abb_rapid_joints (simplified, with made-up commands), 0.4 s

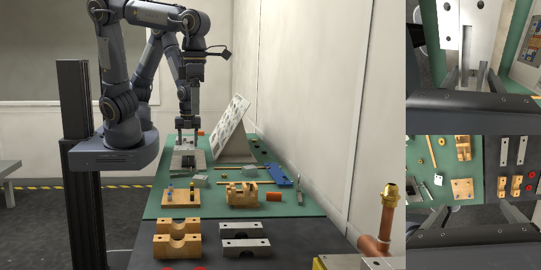R joints 33 1 2 90 -17 79 -30, 333 -475 314, 0 0 -100, 0 -100 0, 110. L joints -52 44 -15 121 -10 29 138, 310 -5 79, 0 0 -100, 100 -1 0, 56. Torso joints 583. Base. Camera 317 -1365 449, 4 97 -24, 100 -4 0
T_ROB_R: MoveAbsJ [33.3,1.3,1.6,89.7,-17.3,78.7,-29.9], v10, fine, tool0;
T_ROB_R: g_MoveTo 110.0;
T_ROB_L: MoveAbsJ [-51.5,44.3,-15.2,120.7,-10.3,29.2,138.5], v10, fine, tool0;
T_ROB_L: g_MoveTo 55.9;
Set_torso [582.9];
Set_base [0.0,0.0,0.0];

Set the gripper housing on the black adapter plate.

T_ROB_L: MoveAbsJ [-50.7,45.8,-14.9,120.4,-10.0,28.2,137.9], v30, fine, tool0;
T_ROB_L: g_MoveTo 45.9;
Set_base [0.2,-0.2,0.0];
